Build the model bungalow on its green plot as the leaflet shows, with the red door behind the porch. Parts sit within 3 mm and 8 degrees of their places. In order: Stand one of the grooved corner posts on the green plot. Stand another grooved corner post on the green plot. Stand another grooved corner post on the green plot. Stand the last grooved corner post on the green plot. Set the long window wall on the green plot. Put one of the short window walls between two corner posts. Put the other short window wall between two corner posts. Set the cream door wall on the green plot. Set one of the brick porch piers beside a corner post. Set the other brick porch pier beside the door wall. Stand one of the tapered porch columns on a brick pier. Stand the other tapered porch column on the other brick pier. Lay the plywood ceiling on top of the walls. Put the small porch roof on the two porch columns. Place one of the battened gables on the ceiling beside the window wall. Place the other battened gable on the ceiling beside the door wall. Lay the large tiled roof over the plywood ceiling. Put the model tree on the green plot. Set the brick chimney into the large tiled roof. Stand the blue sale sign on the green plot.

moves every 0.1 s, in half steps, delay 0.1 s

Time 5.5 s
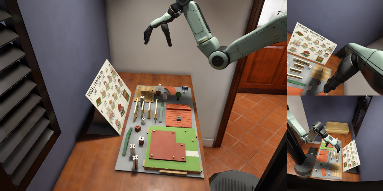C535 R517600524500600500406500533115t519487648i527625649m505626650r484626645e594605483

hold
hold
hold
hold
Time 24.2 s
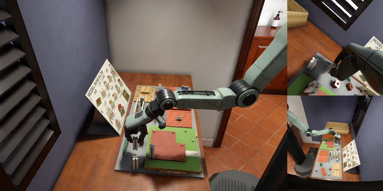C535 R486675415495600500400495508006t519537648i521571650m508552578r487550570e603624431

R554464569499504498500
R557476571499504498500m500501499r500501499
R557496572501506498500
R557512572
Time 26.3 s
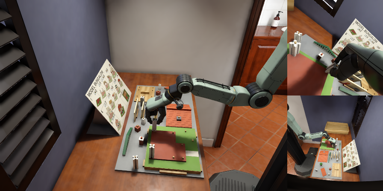C535 R509675444498600502401498517007t519537648i521571650m508554576r487551567e626633440

R500508500
R502510499
R500510500
R500510500
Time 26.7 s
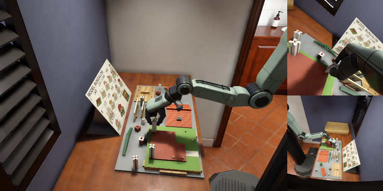C535 R509677444498600502401498517007t520537648i521571650m508554576r487551567e626633439

R500508500
R500506500
hold
hold
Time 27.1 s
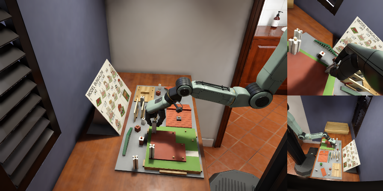C535 R509679444498600502401498517007t520537648i521571650m508554576r487551567e626633439

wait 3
Rt501507498i501493498
R500498500t499500500i500499500
Rt500499500i500501500
hold
Rt501500500i500501500
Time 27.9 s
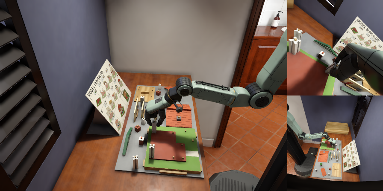C535 R509678444498600502401498517009t520535648i521573650m508554576r487551567e626633439

Rt501499500i500501500
Rt500495500i499505500m500500501r500500501
Rt499491500i498511499m500501504r500498506
Rt499494500i499509499m500499508
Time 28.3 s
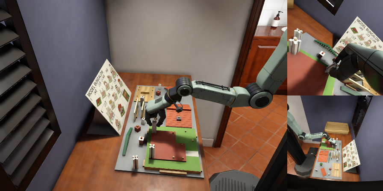C535 R509678444498600502401498517011t521534648i521575650m508554576r487551567e626633439

Rt499498500i499505500m500499505r500499506
R500496500m500498507r500499506
R502480499t500502500m500498505r500499506
R501464502t500500501m500500506
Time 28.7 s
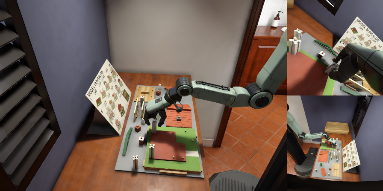C535 R509678444498600502401498517021t519528648i520584650m508553583r487549575e626633439

R497452511500502500500m500500503
R492450528t500499500m500501502r500500501
R486464558500502500500
R482484585498504501500
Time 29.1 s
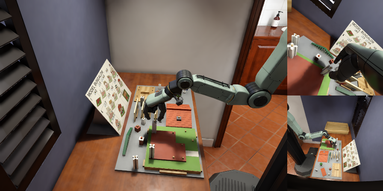C535 R509669446498600502402497518020t519528649i520583650m508552589r487548579e624632440

R479498596498506501500
R477500597500506500500
R479502596500506500500
R479502596501506502500
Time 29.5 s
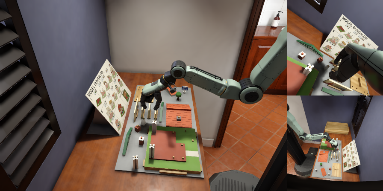C535 R504667466498600501402497521021t519528649i520583650m508552589r487548580e618630446

R478502594501506502500
R478500594501506502500
R479500596501506502500
R478502594501506502500
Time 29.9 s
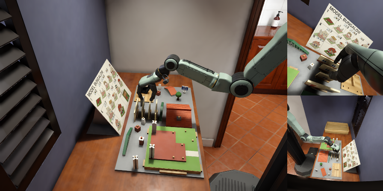C535 R499667488497600501403497526021t519528649i520583650m508552589r487548580e610626454

R482502587
R485502574501504502500
R489512547
R494522521502502501500
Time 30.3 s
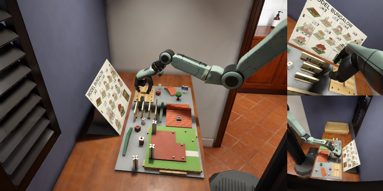C535 R495668507497600500404497529021t519528649i520583650m508552589r487548580e603621464

R499518504
hold
hold
R500500500
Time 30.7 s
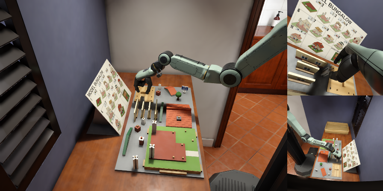C535 R494671510496600501405496530021t519528649i520583650m508552589r487548580e603620465

hold
hold
hold
R501516502
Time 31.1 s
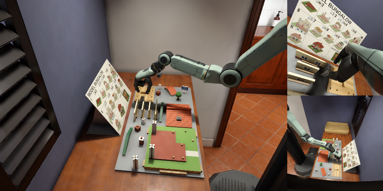C535 R494671510496600501405496530021t519528649i520583650m508552589r487548580e603620465

R499532504499500502500
R499544504
R501550502
R500548500
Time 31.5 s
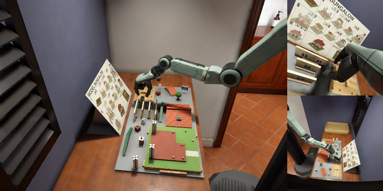C535 R494679511495600501405495530021t519528649i520583650m508552589r487548580e603620465

R499538498t500502500i500497500
R499520498t500505500i501494500
R500508500
Rt500504500i501494500
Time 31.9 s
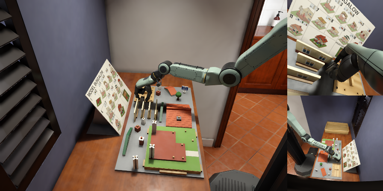C535 R494686510495600501405495530016t520531649i520580650m508552589r487548580e602620465

R500500500t500504500i501494500
Rt500504500i500494500
Rt500504500i500494500
Rt500501500i500499500
